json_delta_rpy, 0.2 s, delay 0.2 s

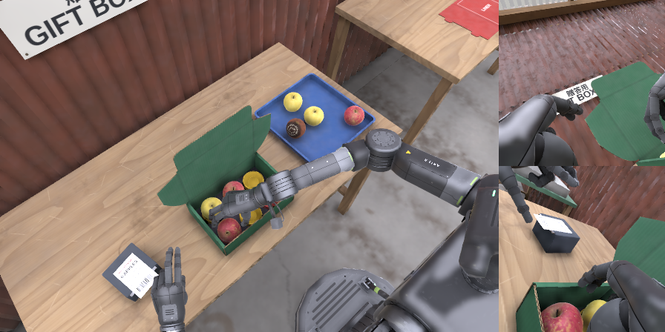R 514 249 903, 8 29 -95, 58 76 28, 77, tips 15 1 125, 24 93 126, 6 94 126, -10 40 65, -21 40 59. L 480 439 970, 78 -51 -37, -31 21 -93, 96, tips 15 12 123, 24 -105 124, 6 -106 125, -10 -40 67, -21 -39 60. Camera 177 418 1855, 41 -31 -86, -64 -77 -2

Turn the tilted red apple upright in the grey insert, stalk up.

{"right": {"position": {"x": -0.1, "y": 0.1, "z": -13.4}, "grip": 0.82, "thumb": {"thumb_x": 0.1, "thumb_y": -2.1, "thumb_z": -0.1}, "index": {"index_x": 0.0, "index_y": 1.0, "index_z": -0.1}, "middle": {"middle_x": 0.0, "middle_y": 2.0, "middle_z": 0.8}, "ring": {"ring_x": 0.1, "ring_y": -0.1, "ring_z": 1.3}}}
